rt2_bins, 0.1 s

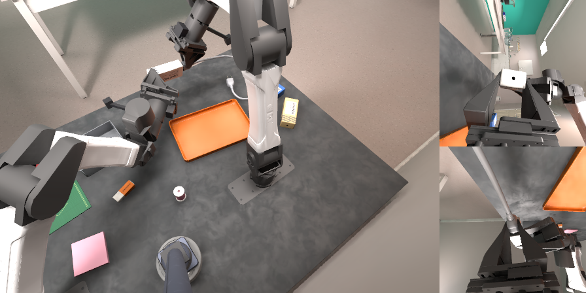R 453 -305 130, 17 54 -82, -98 3 -18, 19. L 456 -185 133, 71 -71 5, -19 -13 97, 45. Camera -104 -39 630, 43 -30 -85, -57 -82 0

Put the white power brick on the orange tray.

0 128 128 128 128 128 128 226 128 128 128 128 128 128 137
